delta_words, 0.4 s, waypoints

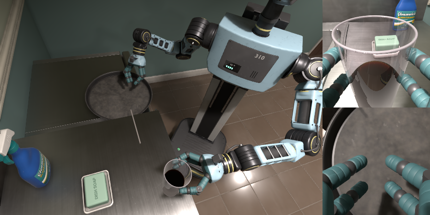R -75 688 692, -15 82 -55, -95 3 30, 20, tips 19 -18 131, 19 18 131, -19 18 131, -19 -19 131. L 114 584 185, -95 21 -22, -23 0 97, 71, tips 19 42 131, 19 -45 131, -19 -41 131, -19 38 131. Camera 785, 8 79 61, 100 -10 0

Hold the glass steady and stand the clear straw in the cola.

R left 3 up 2 near 7 tipaway 1 ccw 1 tipright 1 open 2t500499500i500500501m500500500r500500501 L up 1 away 21 cw 2 close 15t500481498i500531496m500531493r500470493
